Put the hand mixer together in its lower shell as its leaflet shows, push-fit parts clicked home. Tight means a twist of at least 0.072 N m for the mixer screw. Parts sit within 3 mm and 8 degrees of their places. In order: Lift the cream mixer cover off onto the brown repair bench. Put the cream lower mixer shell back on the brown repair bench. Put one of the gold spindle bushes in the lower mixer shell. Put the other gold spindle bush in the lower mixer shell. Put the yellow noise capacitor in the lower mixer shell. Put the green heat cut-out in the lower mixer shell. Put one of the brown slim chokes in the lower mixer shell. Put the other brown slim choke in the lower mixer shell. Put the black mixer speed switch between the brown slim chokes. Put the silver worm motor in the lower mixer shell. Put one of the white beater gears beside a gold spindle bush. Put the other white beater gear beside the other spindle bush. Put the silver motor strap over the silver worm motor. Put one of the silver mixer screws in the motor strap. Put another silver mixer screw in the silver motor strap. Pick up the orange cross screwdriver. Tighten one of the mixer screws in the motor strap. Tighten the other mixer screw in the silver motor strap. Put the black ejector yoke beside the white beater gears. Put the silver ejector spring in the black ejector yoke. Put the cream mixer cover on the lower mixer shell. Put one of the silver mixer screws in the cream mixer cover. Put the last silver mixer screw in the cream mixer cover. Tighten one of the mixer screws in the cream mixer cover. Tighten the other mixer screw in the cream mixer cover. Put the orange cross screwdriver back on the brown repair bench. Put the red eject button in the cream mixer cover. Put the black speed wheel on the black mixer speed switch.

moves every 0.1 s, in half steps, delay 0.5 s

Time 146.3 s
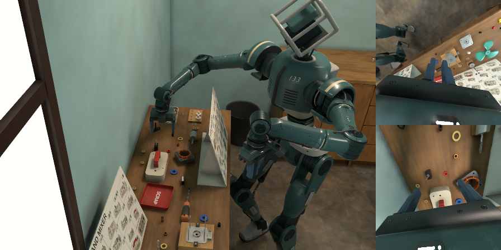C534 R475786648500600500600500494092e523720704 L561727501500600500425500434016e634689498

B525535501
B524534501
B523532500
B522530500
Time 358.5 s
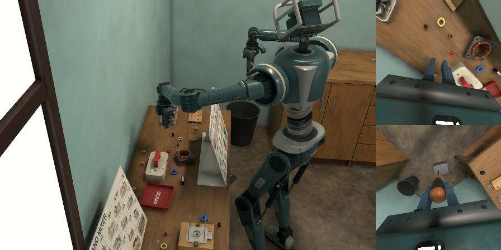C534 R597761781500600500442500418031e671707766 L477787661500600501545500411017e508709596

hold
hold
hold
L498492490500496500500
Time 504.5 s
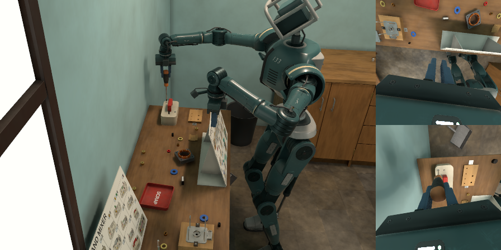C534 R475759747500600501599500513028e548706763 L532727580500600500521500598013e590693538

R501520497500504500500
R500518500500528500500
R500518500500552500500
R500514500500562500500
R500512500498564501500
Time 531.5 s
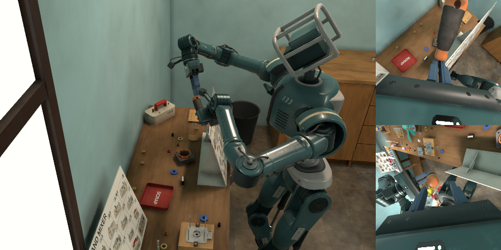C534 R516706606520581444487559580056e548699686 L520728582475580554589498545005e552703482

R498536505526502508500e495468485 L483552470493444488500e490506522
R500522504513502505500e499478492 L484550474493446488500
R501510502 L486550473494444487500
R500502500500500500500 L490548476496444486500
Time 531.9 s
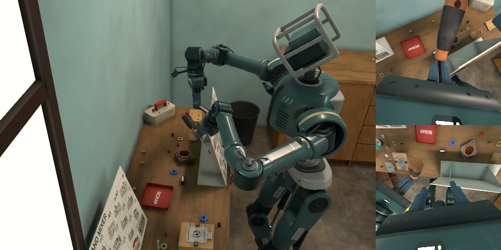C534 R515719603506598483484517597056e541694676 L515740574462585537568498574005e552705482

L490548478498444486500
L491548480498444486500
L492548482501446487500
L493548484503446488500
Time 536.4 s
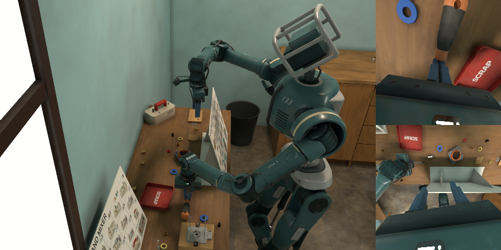C534 R515726603500600500486500599056e540687672 L507813558500600500400500509005e557742504

L500508500
L500508500
L500510500
L500510500
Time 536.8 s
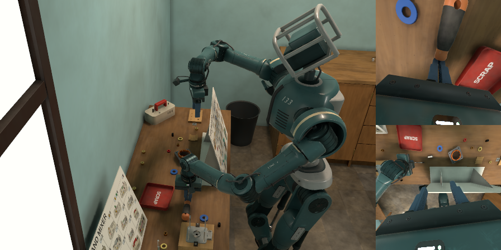C534 R515726603500600500486500599056e540687672 L507814558500600500400500509005e558742505

L500508500
L500500500
hold
hold
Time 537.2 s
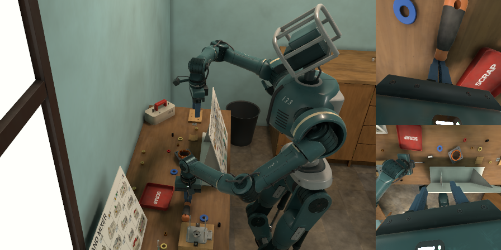C534 R515726603500600500486500599056e540687672 L507816557500600500400500509005e558743506

hold
hold
hold
L500500500500500500510
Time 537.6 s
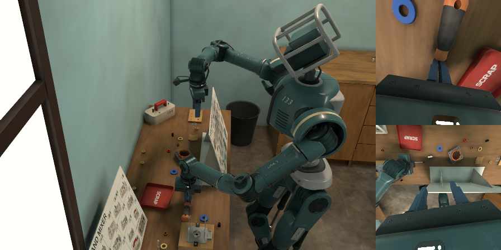C534 R515726603500600500486500599056e540687672 L507817558500600500400500509005e558743506

L500500500500500500509
hold
hold
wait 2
L500492500
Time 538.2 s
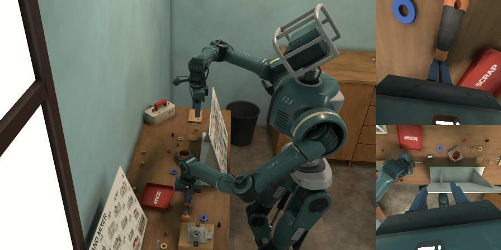C534 R515726603500600500486500599056e540687672 L507817558500600500400500509010e558743506

L500476500
L500456500
L500438500
L500418496502504499500
L500398491502510499500
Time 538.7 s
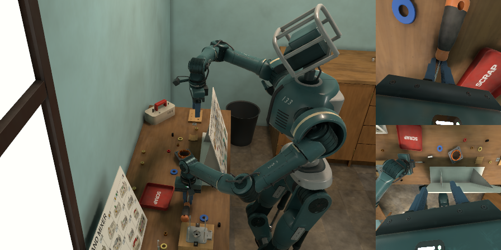C534 R515726603500600500486500599056e540687672 L508817558500600500400500509014e558743506

L503398468502522499500
L507414431502538499500
L509440402504548498503
L511460386505556498500
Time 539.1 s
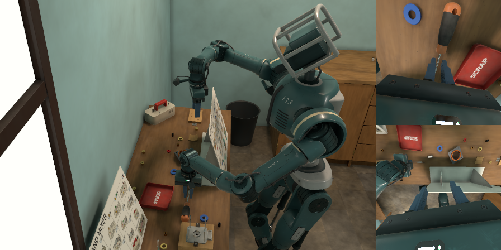C534 R515726603500600500486500599056e540687672 L508805558500600500400500510014e557740503

L513474381505562496505
L513482381505566496500
L513488381505570496503
L512492383505572496500
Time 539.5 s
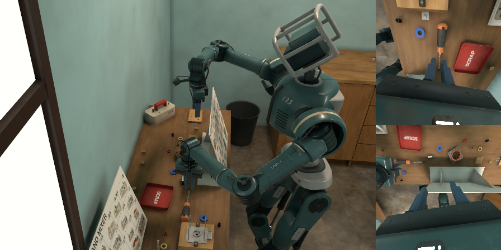C534 R515726604500600500486500599056e540687672 L509785547500600502405500531014e556732491

L511496386502572495504
L512498388501572493500
L513500390501574493500
L511502390499572494500
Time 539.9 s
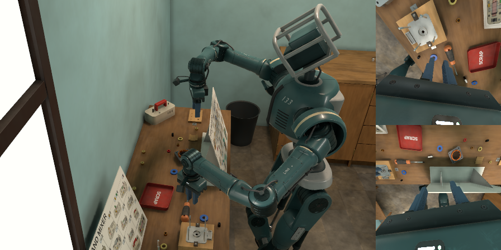C534 R515726603500600500486500599056e540687672 L512779521505600505430500572024e565725472

L511504390499572494500
L511504390498572495500
L510506389498572495503
L508510385498574495500
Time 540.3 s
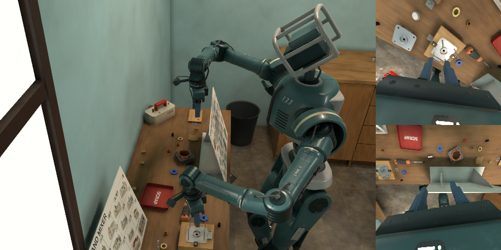C534 R515726603500600500486500599056e540687672 L515778495512599503478500598028e574719462

L509514382496572495500
L510520380494572496500
L509528380494570496500
L507538381495568498500
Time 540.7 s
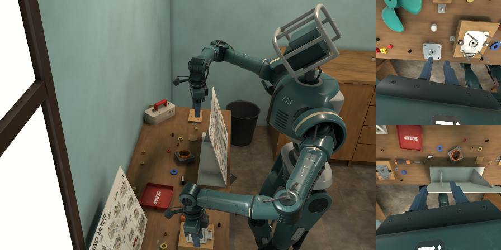C534 R515726603500600500486500599056e540687672 L517779471516599495532500595028e580715457

L506550390495562498500
L505566406494554501500
L503574431494544501500
L500572461496532500500
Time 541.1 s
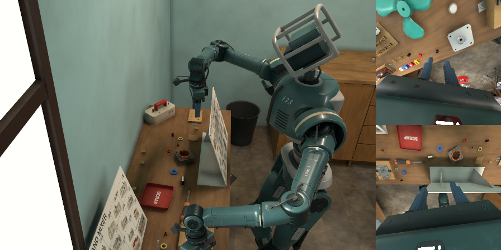C534 R515726603500600500486500599056e540687672 L520782444514598483577500564031e585713454

L497558484498522501500
L498538496498514501500
L500522500
L499512503500502500500
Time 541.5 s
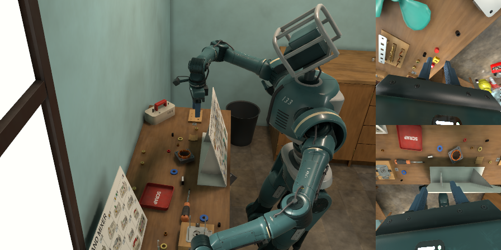C534 R515726603500600500486500599056e540687672 L522795421507597475597500525031e586716453

hold
hold
L500500500
hold
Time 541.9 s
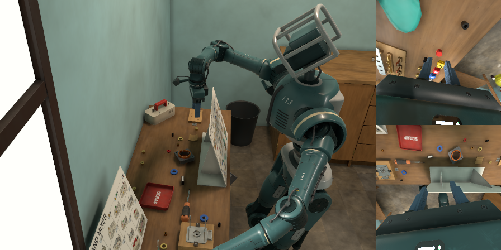C534 R515726603500600500486500599056e540687672 L522805417503596473599500510031e584721456

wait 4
L500512500
L499524498
L499528498
L500526500499500503500
L500522500
L500518500
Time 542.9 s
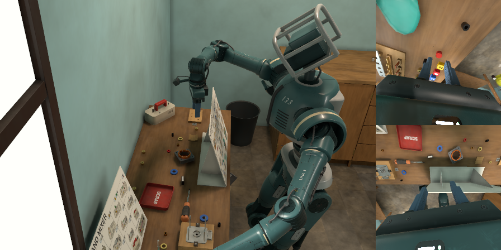C534 R515726603500600500486500599056e540687672 L521807418503596473600500510031e583722457

L500512500
L500508500500500500477
hold
hold
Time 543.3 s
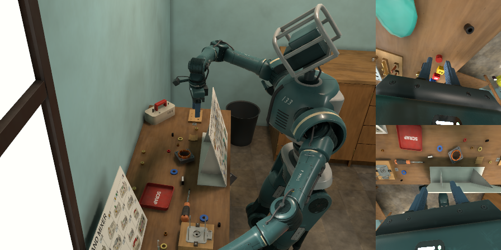C534 R515726603500600500486500599056e540687672 L521812417502596473600500510031e581725459

hold
hold
hold
L500486500
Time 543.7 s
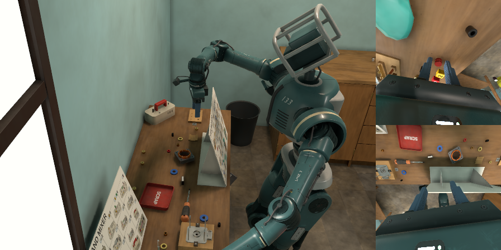C534 R515726603500600500486500599056e540687672 L522815417502596472600501510026e580727461

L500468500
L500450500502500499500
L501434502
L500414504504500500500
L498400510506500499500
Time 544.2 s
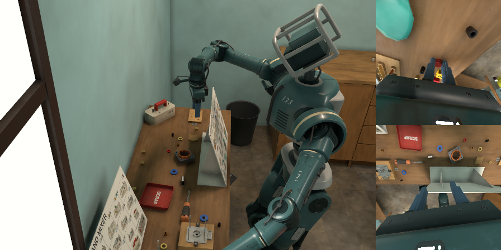C534 R515726603500600500486500599056e540687672 L521815417502596472600501510017e580727461

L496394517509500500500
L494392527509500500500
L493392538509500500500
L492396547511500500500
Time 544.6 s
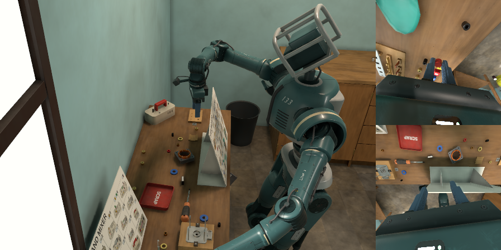C534 R515726603500600500486500599056e540687672 L521805417502596473600500510018e585721456

L491402554511500500500
L488406562511500500500
L487408569511500500500
L485412574513500499500e485474505
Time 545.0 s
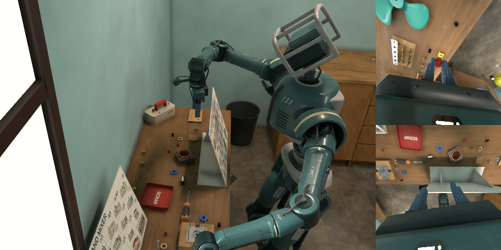C534 R515726603500600500486500599056e540687672 L521781421501598478600501509017e591711450

L485416576511500500500
L485418581511500500500
L484422583511500500500
L482428584509500500500
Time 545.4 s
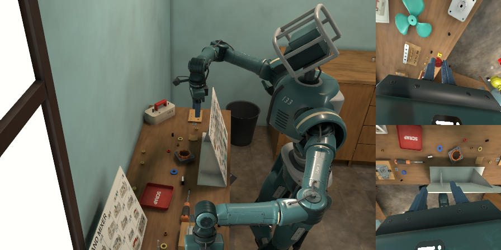C534 R515726603500600500486500599056e540687672 L518759433500599486600501509017e593705449

L485440581506500499500
L488456571504500500500e470480517
Re500500500 L490480552e482480510
L495500533503500501500e489488505
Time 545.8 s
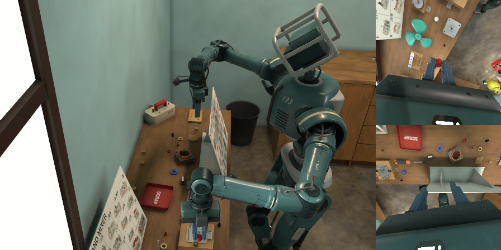C534 R515726603500600500486500599056e539687672 L515740450500600494600500510017e588700450

L496506515
L499504503502502499500
L500502500
L500500500500500500500
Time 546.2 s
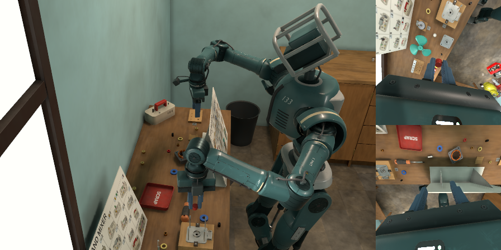C534 R515726603500600500486500599056e539686672 L512727468500600499600500510017e581696454

hold
B500499500
B499496500
B498493500
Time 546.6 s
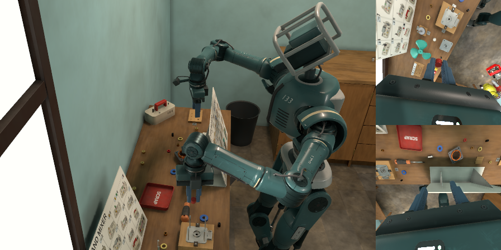C534 R515726603500600500486500599056e539686673 L511727472500600500600500509017e580694454

B498490500
B498488500
B497485500
B496483500
B495480500
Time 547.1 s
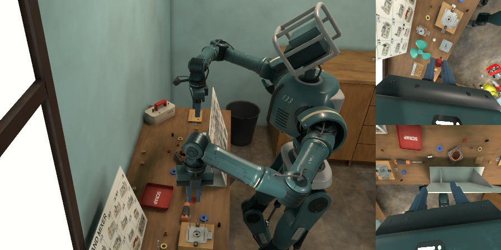C534 R515726604500600500486500599056e540686673 L511727473500600500600500509017e580695455

B495478500
B495475500
B495473500
B494472500
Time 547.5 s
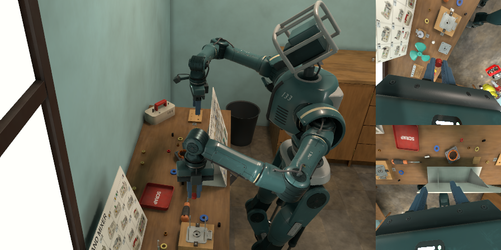C534 R515726609500600500486500599056e540686679 L511727478500600500600500509017e580695460

B493470500
B493468500
B493467500
B493466500
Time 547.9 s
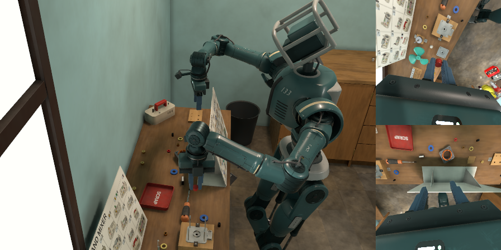C534 R517726619500600500486500599056e541686689 L513727488500600500600500509017e582695470

B492464500
B492463500
B492462500
B492462500
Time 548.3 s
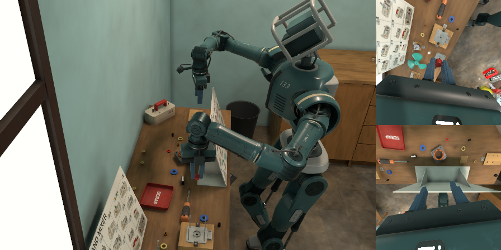C534 R518726633500600500486500599056e543686702 L514727502500600500600500509017e583695484

B492462500
B491461500
B491461500
B492461500
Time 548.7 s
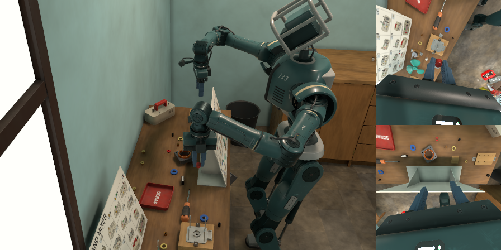C534 R520726649500600500486500599056e545686718 L516727518500600500600500509017e585695500

B492462500
B492463500
B492464500
B492464500
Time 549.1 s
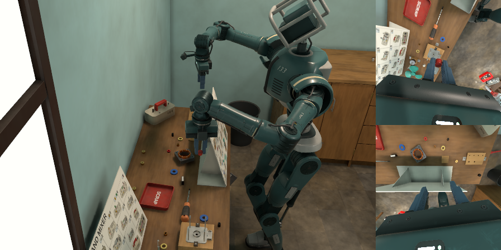C534 R522726667500600500486500599056e547686736 L518727536500600500600500509017e587695518

B493465500
B493467500
B493469500
B493470500
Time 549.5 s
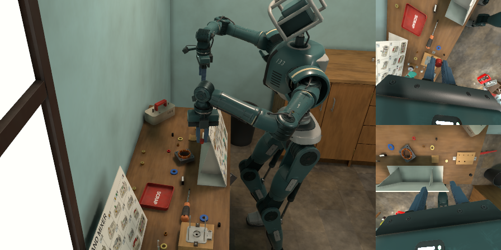C534 R524726684500600500486500599056e548686753 L520727553500600500600500509017e589695535

B494472500
B495474500
B495476500
B495478500
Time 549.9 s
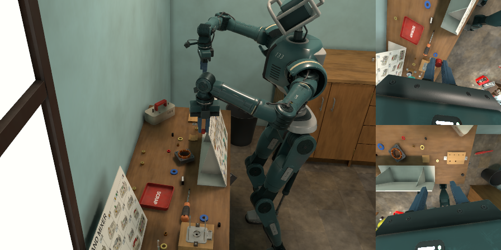C534 R525726700500600500486500599056e550686769 L521727569500600500600500509017e590695551

B496481500
B496483500
B497486500
B498488500
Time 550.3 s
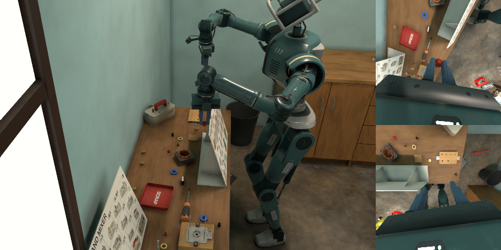C534 R527726713500600500486500599056e552686782 L523727582500600500600500509017e592695564

B498491500
B498494500
B499497500
B500499498
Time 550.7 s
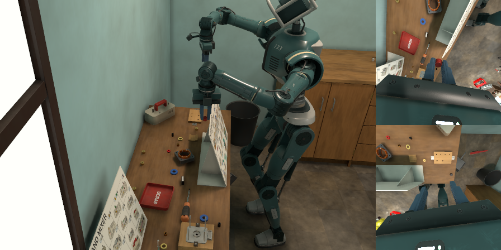C534 R528726722500600500486500599056e553686791 L524727591500600500600500509017e593695573

B500500492
B500500482
B500500471
B500500461
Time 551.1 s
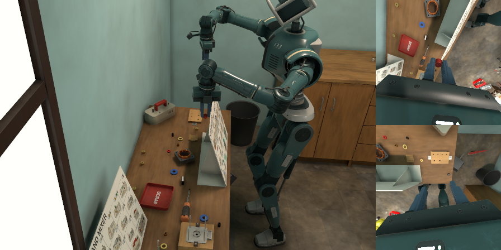C534 R528726726500600500486500599056e553686795 L524727595500600500600500509017e593695577

B500499452
B500499444
B500500438
B500500432
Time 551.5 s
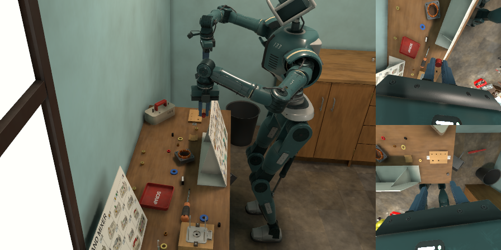C534 R529726729500600500488500599056e556686798 L522727598500600500600500506017e590695578

B500500427
B500500424
B500500423
B500500422
